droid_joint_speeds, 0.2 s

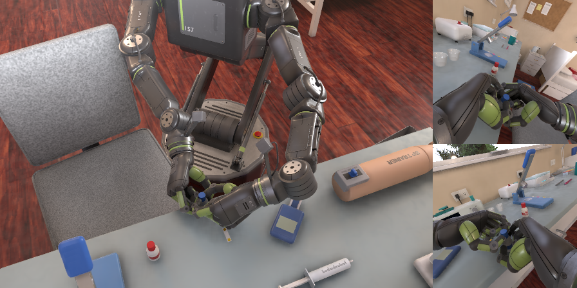R joints 82 -20 -88 34 -144 24 -68, 663 283 15, 22 81 -54, 97 -16 16, 8, tips 18 32 105, 18 65 107, 6 45 62, -10 43 56, -22 41 51. L joints 76 36 -50 34 119 -72 -6, 662 263 39, -15 -83 -54, -98 19 -4, 4, tips 19 -33 106, 19 -59 107, 6 -45 63, -10 -42 56, -22 -42 51. Torso joints 175. Camera 1031 474 720, -59 -27 -76, -41 91 -1

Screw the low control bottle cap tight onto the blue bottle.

[0.00, 0.00, 0.00, 0.00, 0.00, 0.00, 0.00, 1.00, 0.000, 0.000, 0.000, 0.000, 0.000, 0.000, 0.000, 0.000, 0.000, 0.000, 0.000, 0.000, 0.000, 0.000, 0.000, 0.01, -0.01, 0.00, -0.01, -0.02, -0.01, 0.00, 0.92, 0.000, 0.024, 0.006, -0.004, -0.023, 0.004, 0.000, 0.000, 0.000, 0.000, 0.005, 0.005, -0.002, 0.004, 0.005, 0.000]
